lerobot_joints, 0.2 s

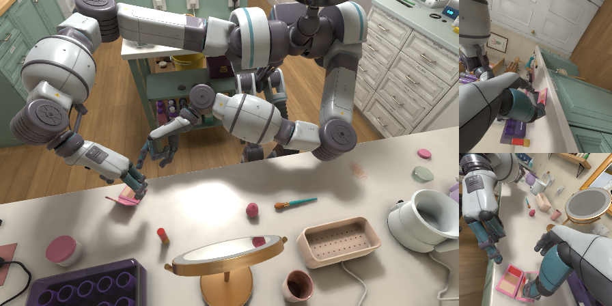R joints 77 107 -47 95 -42 69 106, 524 -659 908, 0 0 -100, 54 84 0, 84, tips 22 6 153, 30 111 154, 6 110 155. L joints 107 -22 -87 100 18 -73 23, 444 -553 865, 60 -20 -77, 0 97 -25, 11, tips 40 -62 146, 31 -134 151, 8 -51 85. Torso joints 269. Camera 932 -457 1489, -61 16 -77, 22 97 3
{"right_j1.pos": 76.6, "right_j2.pos": 106.7, "right_j3.pos": -47.4, "right_j4.pos": 95.1, "right_j5.pos": -42.1, "right_j6.pos": 69.2, "right_j7.pos": 106.2, "right_grip.pos": 71, "right_thumb_x.pos": 21.5, "right_thumb_y.pos": 5.8, "right_thumb_z.pos": 153.2, "right_index_x.pos": 30.0, "right_index_y.pos": 110.8, "right_index_z.pos": 154.1, "right_middle_x.pos": 5.7, "right_middle_y.pos": 110.3, "right_middle_z.pos": 154.5, "left_j1.pos": 106.8, "left_j2.pos": -21.7, "left_j3.pos": -87.1, "left_j4.pos": 99.8, "left_j5.pos": 18.2, "left_j6.pos": -72.6, "left_j7.pos": 23.1, "left_grip.pos": 9, "left_thumb_x.pos": 40.4, "left_thumb_y.pos": -61.6, "left_thumb_z.pos": 146.3, "left_index_x.pos": 30.6, "left_index_y.pos": -134.0, "left_index_z.pos": 151.3, "left_middle_x.pos": 8.1, "left_middle_y.pos": -51.1, "left_middle_z.pos": 84.7, "t1.pos": 269.0}

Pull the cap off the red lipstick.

{"right_j1.pos": 76.6, "right_j2.pos": 106.6, "right_j3.pos": -47.4, "right_j4.pos": 95.1, "right_j5.pos": -42.1, "right_j6.pos": 69.2, "right_j7.pos": 106.1, "right_grip.pos": 71, "right_thumb_x.pos": 21.4, "right_thumb_y.pos": 5.4, "right_thumb_z.pos": 153.1, "right_index_x.pos": 30.0, "right_index_y.pos": 110.6, "right_index_z.pos": 154.1, "right_middle_x.pos": 5.7, "right_middle_y.pos": 110.9, "right_middle_z.pos": 154.6, "left_j1.pos": 106.8, "left_j2.pos": -21.7, "left_j3.pos": -87.1, "left_j4.pos": 99.8, "left_j5.pos": 18.2, "left_j6.pos": -72.6, "left_j7.pos": 23.1, "left_grip.pos": 63, "left_thumb_x.pos": 24.4, "left_thumb_y.pos": 7.4, "left_thumb_z.pos": 154.3, "left_index_x.pos": 22.6, "left_index_y.pos": -130.1, "left_index_z.pos": 153.3, "left_middle_x.pos": 9.1, "left_middle_y.pos": -53.1, "left_middle_z.pos": 91.7, "t1.pos": 269.0}
